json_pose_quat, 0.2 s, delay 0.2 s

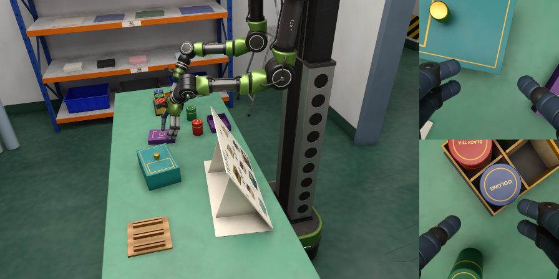R 456 -311 114, 22 -18 -96, -52 -85 3, 56, tips 0 -37 145, 12 36 146, -12 36 146. L 545 99 139, 36 11 -93, 29 -96 0, 57, tips 0 38 146, 12 -36 146, -12 -36 146. Base. Camera 591 1314 867, -15 -82 -54, -98 21 -5
{"right": {"position": [0.456, -0.311, 0.114], "rotation": [0.056, 0.953, -0.268, 0.133], "gripper": 0.056, "thumb": [0.000, -0.037, 0.145], "index": [0.012, 0.036, 0.146], "middle": [-0.012, 0.036, 0.146]}, "left": {"position": [0.545, 0.099, 0.139], "rotation": [0.030, -0.971, -0.145, -0.188], "gripper": 0.057, "thumb": [0.000, 0.038, 0.146], "index": [0.012, -0.036, 0.146], "middle": [-0.012, -0.036, 0.146]}, "base": [0.000, 0.000, 0.000]}

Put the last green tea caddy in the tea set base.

{"right": {"position": [0.410, -0.244, 0.127], "rotation": [0.018, 0.989, -0.009, 0.144], "gripper": 0.057, "thumb": [0.000, -0.038, 0.146], "index": [0.012, 0.035, 0.146], "middle": [-0.012, 0.035, 0.146]}, "left": {"position": [0.545, 0.100, 0.139], "index": [0.012, -0.036, 0.147]}}
